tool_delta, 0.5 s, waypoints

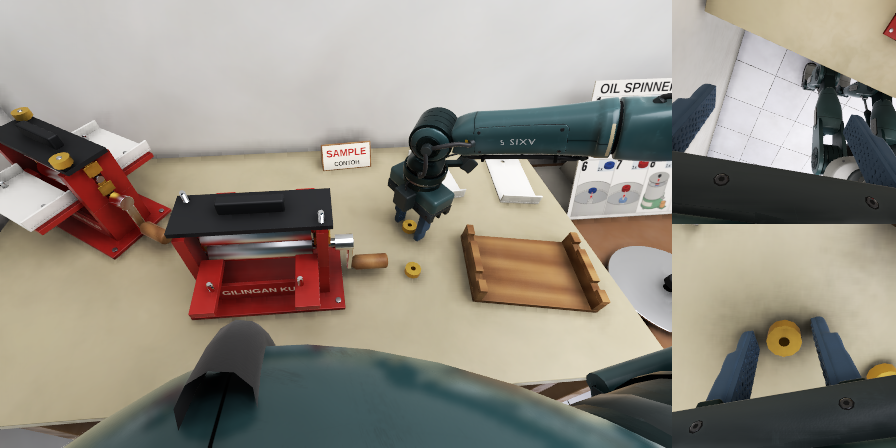R 145 485 407, 1 100 2, 54 1 -84, 46. L -443 123 86, 0 100 0, 97 0 26, 110. Base. Head -15 50. Camera 500, 0 76 64, 100 0 0

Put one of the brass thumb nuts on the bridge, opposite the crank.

R500500500500500500454 B500500500
